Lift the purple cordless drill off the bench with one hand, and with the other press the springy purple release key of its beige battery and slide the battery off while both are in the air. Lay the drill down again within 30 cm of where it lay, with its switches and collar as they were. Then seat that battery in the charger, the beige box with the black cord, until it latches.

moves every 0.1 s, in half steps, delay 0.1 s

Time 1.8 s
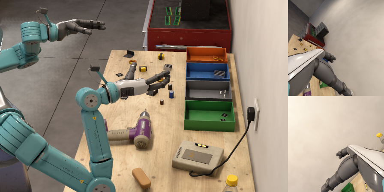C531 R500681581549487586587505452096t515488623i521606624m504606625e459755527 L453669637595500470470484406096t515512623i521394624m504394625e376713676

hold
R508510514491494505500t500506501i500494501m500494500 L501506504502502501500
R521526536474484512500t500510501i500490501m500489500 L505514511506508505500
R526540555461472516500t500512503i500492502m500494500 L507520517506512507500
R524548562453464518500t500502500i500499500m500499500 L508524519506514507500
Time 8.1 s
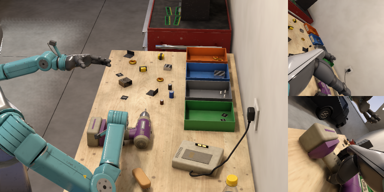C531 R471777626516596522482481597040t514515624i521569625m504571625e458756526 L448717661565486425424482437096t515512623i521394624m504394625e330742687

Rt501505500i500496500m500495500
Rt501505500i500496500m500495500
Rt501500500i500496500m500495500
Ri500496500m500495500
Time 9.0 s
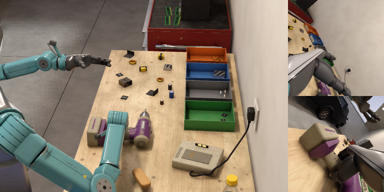C531 R472778626516596522482481597023t515524623i521561624m504562625e457756525 L448717661565486425424482437096t515512623i521394624m504394625e330742687

Ri498479492m501488495
R499496502t502529490
hold
hold
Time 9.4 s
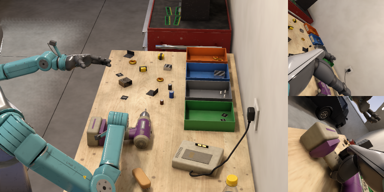C531 R471778626516596522482481596020t515526623i519562624m505561625e457757525 L448717661565486425424482437096t515512623i521394624m504394625e330742687

Rt504530490i501478491
R502484501
R502464501
R502436501499500498500
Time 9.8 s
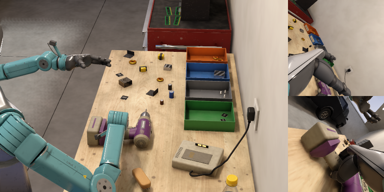C531 R472777626516596521482482597020t515526623i519562624m505561625e458756526 L449717661565486425424482437096t515512623i521394624m504394625e330742687

R502408501502498493500
R503386497504500486500
R510380493508504479500
R516390489512514484500
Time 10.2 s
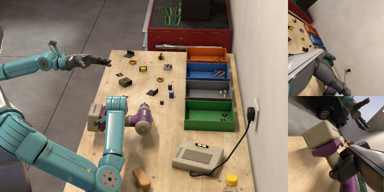C531 R473757625524595522481482597020t514527622i519561624m505561626e464749529 L449717661565486425424482437096t515512623i521394624m504394625e330742687

R518406489515524500500m499488493
R516424489515528516500
R514442490516528527500
R510460491515526531500
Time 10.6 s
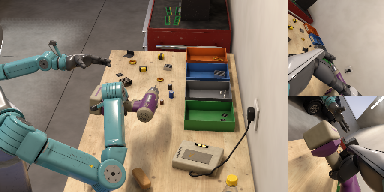C531 R477743624522594526498474597019t514526622i519561624m504561625e466745530 L449717661565486425424482437096t515512623i521394624m504394625e330742687

R508468493513526532500
R507470494512524534500
R507472494512522534500
R508474493512522534500
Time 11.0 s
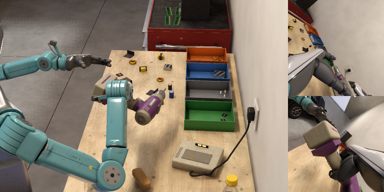C531 R478738623501595532525469592020t514526622i518561624m504560625e465746531 L449717661565486425424482437096t515512623i521394624m504394625e330742687

R508476493512522534500
R509476495512522534500
R507476496512522534500
R509476495512520534500e488514508
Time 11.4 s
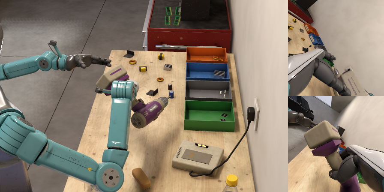C531 R479734622482590541547472583019t514526622i518561624m504560625e464748531 L449717661565486425424482437096t515512623i521394624m504394625e330742687

R510478493512518534500e488514508
R508478493509518531500t503529490e493510506
R509482495508516527500e499506502
R505484496505510517500 L510498485
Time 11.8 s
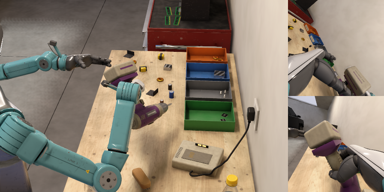C531 R481731622467580549564480575019t514527622i518561624m504560625e462750533 L449717661565486425424482437096t515512623i521394624m504394625e330742687

L533494457
L552490435
L557488431
R499492498501500496500 L543488448
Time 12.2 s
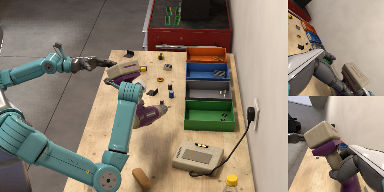C531 R481731622465579551566482573019t514527622i518561624m504560625e462750533 L458715651565486425424482438096t515512623i521394624m504394625e343749680

L521494473
R499492498501500496500
Rt502528491i502478491
hold
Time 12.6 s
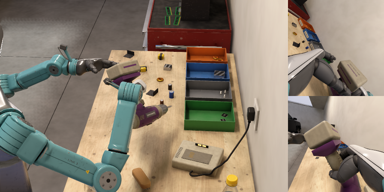C531 R481731622465579551565482573019t514527622i520561624m504560625e462750533 L461715647565486425424482437096t515512623i521394624m504394625e347750678

hold
Rt504528491i497481493m501487493
R498490499 L496498499
R498490499t508528492i497482493 L496498499
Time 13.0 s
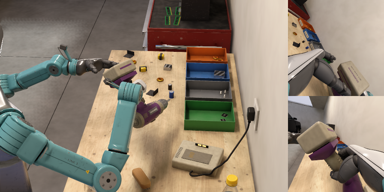C531 R481731622465579551565482573019t511527622i521560624m505561625e462750533 L461715647565486425424482437096t515512623i521394624m504394625e347750678

Ri499480492
hold
hold
hold
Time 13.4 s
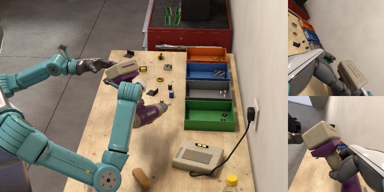C531 R481730622465579551565482573019t514526623i520561624m505560625e462750533 L460715647565486425424482437096t515512623i521394624m504394625e347751678

Lt500503499i500496498m500498499
Lt500511495i500488494m500492496
Lt500518490i500479487m500487492
Lt504520485i500479485m500481486
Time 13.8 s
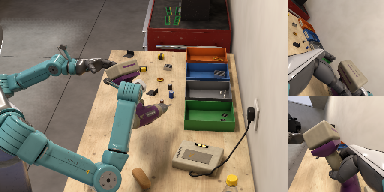C531 R481730622465579551565482573019t514526623i520561624m505560625e462750533 L460715647565486425424482437096t515522619i521386621m504387621e347751678

Lt500514488i500485488m500487489
Lt500508492i500492492m500490492
Lt498503497i500496496m500494496
Li500499498
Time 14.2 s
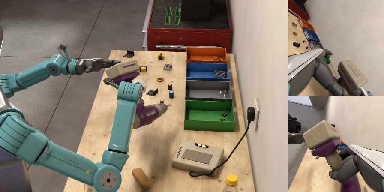C531 R481730622465579551565482573019t514526623i520561624m505560625e462750533 L460715647565486425424482437096t516536607i521370608m504371610e347750678

L501500496t499497502i500505503m500503503
L516500475497496497500i500506504m500502501
L534498453496494495500t500491506i500510506m500505502
L543496446496494495500t500497503i500501501m500502502
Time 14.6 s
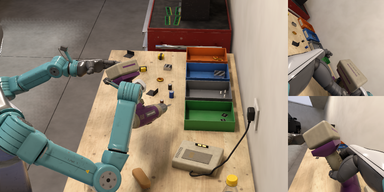C531 R481730622465579551565482573019t514526623i520561624m505560625e462750533 L464715643566484427425482436096t515533609i521377612m504373611e351754672

R499490496 L540494451497496497500t500495503i500503502m500503502
L529494462t500503499i500497498m500500501e537508464
L521494473499498498500t500498501i500502501m500501500e529500477
L515494481t500502499i500497498m500499500
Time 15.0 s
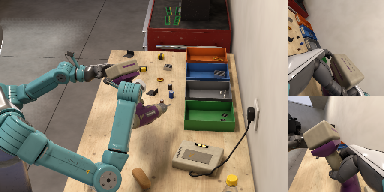C531 R481730622465579551565482573019t514526623i520561624m505560625e462750533 L471713635567482428426482435096t515530611i521377612m504375613e359757665

L511496486t500501500i500498499
hold
hold
R499492498
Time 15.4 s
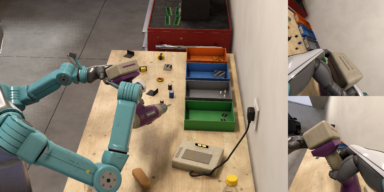C531 R481730622465579551565482573019t514526623i520561624m505560625e462750533 L473713633567482428426483435096t515531612i521375611m504374612e362757663

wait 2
Lt500495503i500505504m500505504
hold
Li500505504m500506504
Li500505504m500506504
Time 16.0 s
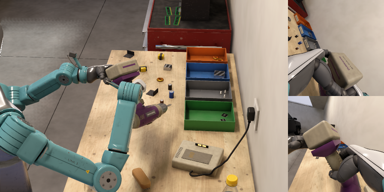C531 R481730622465579551565482573019t514526623i520561624m505560625e462750533 L473713633567482428426483435096t515527614i521379615m504378616e362757663

Li500505504m500505504
Lt500499501i500501501m500505503
Lt500497502i500500499m500505503
Lt500496502m500505503
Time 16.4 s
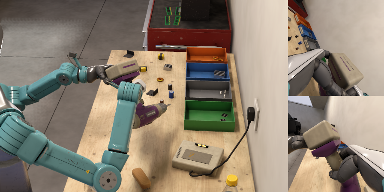C531 R481730622465579551565482573019t514526623i520560624m505560625e462750533 L473713633568482429426483435096t515525615i521383618m504385620e361757663

Lt500496502m500505503
Lt500496503i500499500m500505503
Lt500497502i500499499m500505502
Lt500497502m500505502
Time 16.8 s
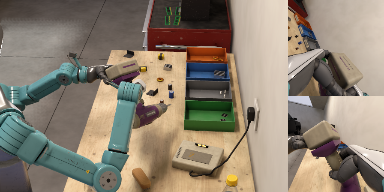C531 R481730622465579551565482573019t514526623i520560624m505560625e462750533 L473713633567482428426483435096t515521618i521382616m504391624e362757663

Lt500497501m500501500
L498498499t500498501i500498499m500499499
Lt500496502
Rm500487492
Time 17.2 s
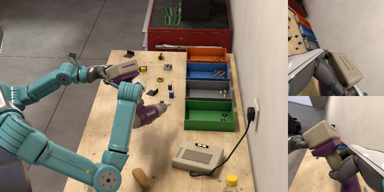C531 R481730622465579551565481573019t514526623i520560624m505560625e462750533 L473713633567482428426483435096t515517620i521380615m504391624e362757663

Lt500496502
Lt500490503i500507503m500504501
Lt500476504i499515506m501510502
Lt501465504i499521507m501515502
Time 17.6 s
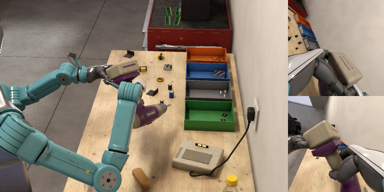C531 R481730622465579551565482573019t514526623i520560624m504560625e462750533 L473713633567482428426483435096t515514622i521383616m503391624e361757663

hold
Lt500469503m501515501
hold
hold
hold
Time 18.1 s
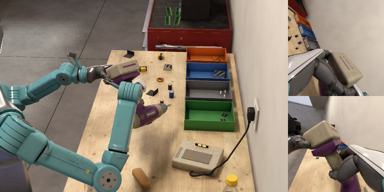C531 R481730622465579551565482573019t514526623i519560624m504560625e462750533 L473713633567482428426483435096t515510622i521386618m503393624e361757663

L495492504
L492484509
L489478512
L489476514
R502498493499502496500 L488476516
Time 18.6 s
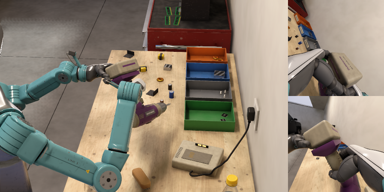C531 R480729622465578551565481574019t515527623i520561624m504560625e462750534 L472711634567482428426482435096t513510622i520386618m502393624e361756664

R504500493 L489474518
Rt502527491i500478491 L485472521t504467502i501517505m503512501
L484468523
Rt502529489i500479492m500489495 L484466525
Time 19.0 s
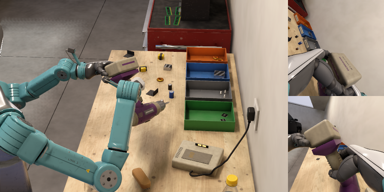C531 R480728623465578551564480574019t516528623i520562624m504561625e463750534 L471710635567482427425481436096t509510622i519385617m501391623e361754666

L485464527
Lt501470501i499520506
L496492501
L498496499
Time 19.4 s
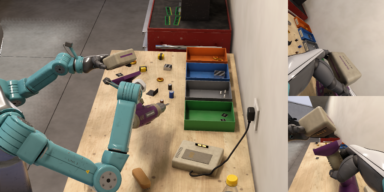C531 R481730622465579551566481573018t514529622i521561624m504561626e462750533 L469705639567482428426482435096t513508623i521383616m502391623e360753668

Rt505528490
hold
hold
hold
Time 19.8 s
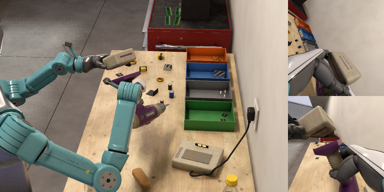C531 R481730622465579551566481573018t515528622i521561624m504561626e462750533 L469705639568482429426483435096t512508623i521383616m502391623e360753668

L499496496t500471501m502514502
hold
hold
Li499521507
hold
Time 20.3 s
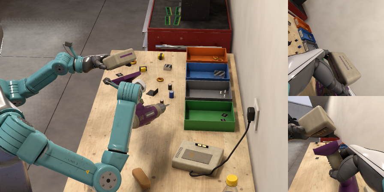C531 R481730622465579551566481573018t515528622i521561624m504561626e462750533 L469705638568482428426483435096t511508623i522383616m502391623e361753668

Rt506528490m501488494
L491502511507500504500
L478510533518502511500
L472532546530504518500
L474564545538506522500
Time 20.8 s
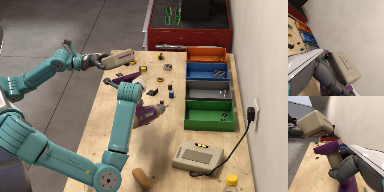C531 R481730622465579551566481573018t517528622i521561624m505561625e462750533 L466707642568492427427484434096t511508623i522383616m502391623e358750672

R500502494499496490500 L476586538541508526500e449456554
R504516486495492476500 L477594536539512526500
R504520484492486465500 L477594536534514525500
R497510490490482457500 L477596536533514526500t503472502i498522507
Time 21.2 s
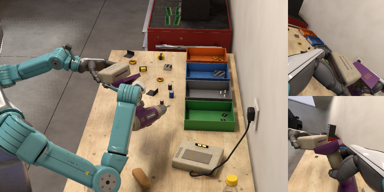C531 R482734620473584547559475577018t517528622i521561624m505561626e462751530 L461729651560527424424489436096t511508623i522383616m502391623e346740685

R491500498489480455500 L477596536532516524500
R489498499489480455500 L477596536530516523500
R489498499489480455500 L477594536525516522500
R491498496489480455500 L477594534523516520500
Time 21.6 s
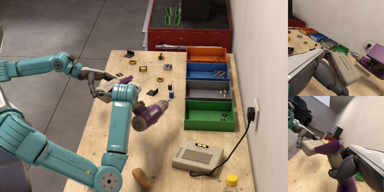C531 R481736620493592538538467586018t518528622i521561624m505561626e464748528 L456750659544552427419488443096t511508623i521384616m502392623e343737687

R491502496489480455500 L481588528518514518500
R491504496489478455500 L487580518512510513500
R493506496487478456500 L492564509506506507500e502510493
R493508496488476458500 L495552504e498512494
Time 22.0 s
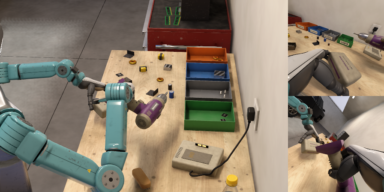C531 R480738619516594531514467593018t518528622i521561624m506561626e465746526 L453768663533562429416485448096t511508623i521384616m502392623e343739686

R491514496488476458500 L497540503
R490518495490474457500t502527490m499487492 L496534501
R489528497490472459500 L498520499t501471501i498521506m503513502
R485546498491470463500 L498508499
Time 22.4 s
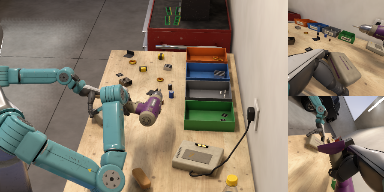C531 R479743618536589528488475596016t517530622i521560624m505561626e465745523 L452775663533562429416485448096t511508623i521384616m502392623e343742685

R484568503495476474500
R485590504500484494500
R487596504504494507500 L500500500501500502500
R492590502506500513500
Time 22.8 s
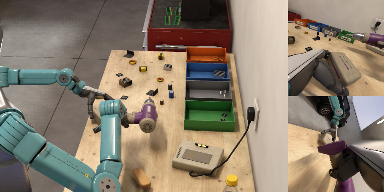C531 R477761619538587531475478594014t517531621i521558623m505560625e460751517 L452775664533563429416486448096t511508623i522384616m503392623e343742685

R496574501507504508500t504525492i499484494
R498556501505502503500t502521493i499490497m500488494e471528488
R497546497i499490497m500488494
R497538497t500520493m500490496
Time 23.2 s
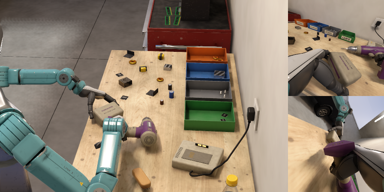C531 R476775620534588534477473594000t519538620i520551621m504552621e455757514 L452775663533563430416485448096t511508623i522384616m503391623e343742685

R498526499t500521492i500488496m500494498
Ri501488495
Rt501522491m501498499 Li497522507
R500500500
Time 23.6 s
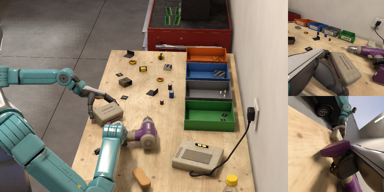C531 R476778619535588534477473594000t519537621i522550622m504549621e453758513 L452775664533563430416485448096t511508623i522384616m503391623e343742685

hold
R498504501497500503500t500517494i497491496m500498499 L499502498t501479503i497517506m502510502
Rt500506498i499497499m500499500 Lt500493501i499506502m501504501
Rt500499500i500501500m500501500 Lt500501500i500499500m500499500
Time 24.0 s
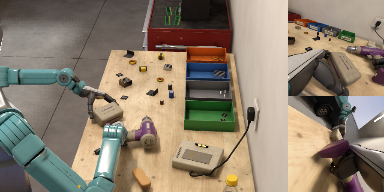C531 R476779619533588533478473594000t517537621i522551622m505549621e453758513 L452775663533563430416486448096t511510623i522383616m503391623e343742685

Rt501498500i501501500 Li500499499m500499499
Rt501498500i501501500m500502500 L500500500t500500501i500499499m500498499
Rt501497500i501502500m500503500 Lt500499500i499499498m500497498
Rt501492502i501508501m500509501 Lt501503499i499495495m500493496
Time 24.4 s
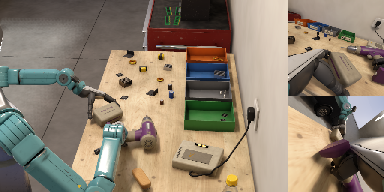C531 R476779620533588533478473594001t517536620i524553622m505551621e453758513 L452775663533563429416485448096t511514622i522380614m503390622e343742685

Rt499481504i501518503m499516503 Lt503511495i499491493m500488493
Rt499470504i499525503m499521504 Lt504521488i499491493m501478484
Rt499464503i498524502m499523503 Lt504518488i500495497m501481485
Rt500454499i497521501m500523502 Lt502510491m501490491
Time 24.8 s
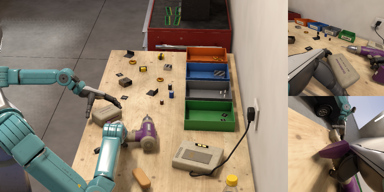C531 R476777620534588533478473594039t515522623i523578625m504573625e454758514 L452775663533563429416485448096t515531613i521370607m504370608e343742685

Rt501458496i498513500m500518500 Lt500502496m500501501
Rt500465494i499507500m500511500 Lt500500499m500506505
Rt503475493 Lm500505505
R505518496501500502500t508484495 Lm500503503
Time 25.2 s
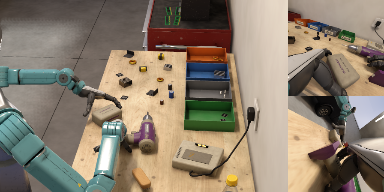C531 R476777620534588532478475594090t506486620i522591626m504591625e454758514 L452775663533563429416485448096t515533609i522370607m504372610e343742685

R503514497t512490498 Lt500500501
Rt516496500
Rt517500501
Rt518504501 Li500502502
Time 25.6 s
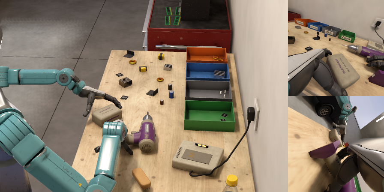C531 R476777620535588532477475594095t508482620i522591626m504592625e454758514 L452775663533563429416485448096t515533610i522370607m504373611e343742685

Rt518507502 Li500503503
Rt518510502
Rt513514502
Rt515513502
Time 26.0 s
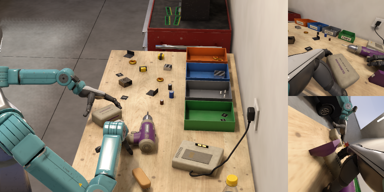C531 R477777619535588531477476594091t511486621i522591626m504592625e455757514 L452775663533563429416485448096t515533610i521373610m504373611e343742685

Rt508512502
Rt506510501
Rt508508501
Rt508507500
